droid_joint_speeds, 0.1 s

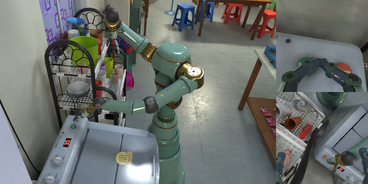R joints 143 45 -95 96 -50 115 149, 308 -166 1305, 0 0 -100, 0 100 0, 83, tips 0 -50 96, 0 49 97. L joints 73 -5 -74 47 -131 38 -71, 578 -140 989, 62 -48 -62, -62 -79 0, 0, tips 0 1 95, 0 -4 96. Torso joints 432. Camera 934 720 1864, -54 -58 -61, -76 65 5

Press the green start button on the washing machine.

[0.00, 0.01, 0.00, 0.01, 0.00, 0.00, 0.00, 0.00, 0.000, 0.000, 0.000, 0.000, 0.000, 0.000, -0.05, -0.12, 0.03, -0.46, 0.30, -0.24, -0.47, 1.00, 0.000, 0.000, 0.000, 0.000, 0.000, 0.000, 0.000]
